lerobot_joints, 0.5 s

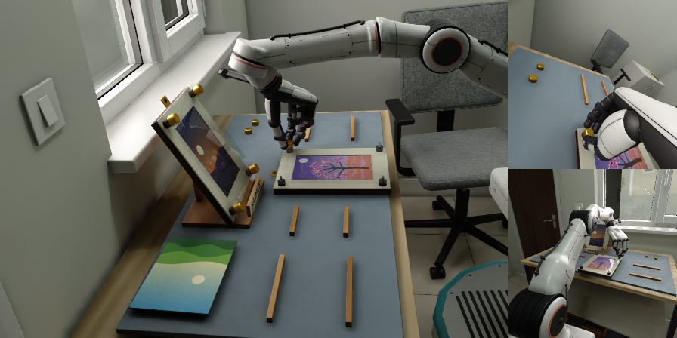R joints 0 52 43 -81 138 74, 711 -109 70, 1 1 -100, -63 -78 -2, 13, tips 21 48 176, 34 83 178, 9 83 178, -14 61 79, -31 59 72. Torso joints 327. Base. Camera 648 1109 632, 12 -88 -47, -99 -8 -10
{"j1.pos": -0.4, "j2.pos": 51.5, "j3.pos": 42.9, "j4.pos": -81.1, "j5.pos": 138.0, "j6.pos": 73.7, "grip.pos": 10, "thumb_x.pos": 21.0, "thumb_y.pos": 48.0, "thumb_z.pos": 176.3, "index_x.pos": 33.8, "index_y.pos": 82.9, "index_z.pos": 178.3, "middle_x.pos": 9.1, "middle_y.pos": 82.7, "middle_z.pos": 177.6, "ring_x.pos": -14.2, "ring_y.pos": 61.0, "ring_z.pos": 79.3, "little_x.pos": -31.2, "little_y.pos": 59.2, "little_z.pos": 72.1, "t1.pos": 327.0, "forward.pos": 0.0, "left.pos": 0.0, "turn_left.pos": 0.0}

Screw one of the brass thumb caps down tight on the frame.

{"j1.pos": -0.2, "j2.pos": 52.4, "j3.pos": 41.2, "j4.pos": -82.0, "j5.pos": 140.2, "j6.pos": 72.9, "grip.pos": 12, "thumb_x.pos": 21.1, "thumb_y.pos": 46.4, "thumb_z.pos": 176.6, "index_x.pos": 33.9, "index_y.pos": 84.6, "index_z.pos": 178.7, "middle_x.pos": 8.9, "middle_y.pos": 85.1, "middle_z.pos": 178.2, "ring_x.pos": -14.4, "ring_y.pos": 61.4, "ring_z.pos": 79.0, "little_x.pos": -30.4, "little_y.pos": 58.6, "little_z.pos": 73.0, "t1.pos": 327.1, "forward.pos": 0.0, "left.pos": 0.0, "turn_left.pos": 0.0}
